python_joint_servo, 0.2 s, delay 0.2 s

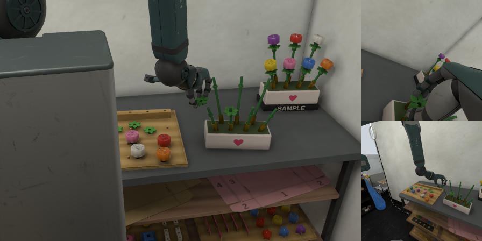R joints 46 63 110 -50 1, 476 -403 176, 25 -24 -94, 64 -68 35, 26, tips 16 22 125, 24 59 126, 7 68 125. Torso joints 936. Base. Camera -433 -96 669, 83 -23 -51, -26 -97 2
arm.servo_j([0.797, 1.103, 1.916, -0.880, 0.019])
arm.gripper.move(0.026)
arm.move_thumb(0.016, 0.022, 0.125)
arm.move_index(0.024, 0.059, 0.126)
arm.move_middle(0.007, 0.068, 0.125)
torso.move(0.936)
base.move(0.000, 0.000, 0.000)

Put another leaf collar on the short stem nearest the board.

arm.servo_j([0.820, 1.135, 1.879, -0.888, 0.013])
arm.gripper.move(0.012)
arm.move_thumb(0.015, 0.026, 0.124)
arm.move_index(0.024, 0.055, 0.125)
arm.move_middle(0.007, 0.066, 0.124)
